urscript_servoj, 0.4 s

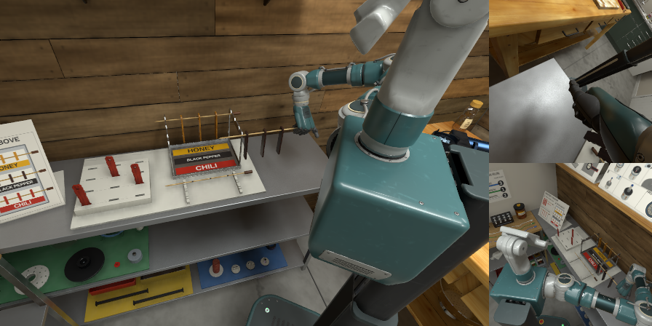R joints 74 109 -96 101 103 -87 -157, 219 -534 147, 25 -10 -96, -78 57 -26, 0, tips 54 100 78, 23 47 56, 5 45 53, -12 42 47, -29 43 47. Torso joints 758. Base. Camera 146 370 760, 23 -71 -67, -93 -37 7
servoj([1.3002, 1.9056, -1.6777, 1.7697, 1.8006, -1.5206, -2.7316])
rq_move(255)
set_thumb([0.054, 0.100, 0.078])
set_index([0.023, 0.047, 0.056])
set_middle([0.005, 0.045, 0.053])
set_ring([-0.012, 0.042, 0.047])
set_little([-0.029, 0.043, 0.047])
set_torso([0.758])
set_base([0.000, 0.000, 0.0000])

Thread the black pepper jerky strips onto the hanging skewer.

servoj([1.3027, 1.8504, -1.6425, 1.8472, 1.7849, -1.4885, -2.5957])
set_thumb([0.055, 0.100, 0.078])
set_index([0.023, 0.048, 0.055])
set_middle([0.005, 0.047, 0.053])
set_ring([-0.013, 0.043, 0.047])
set_little([-0.029, 0.044, 0.047])
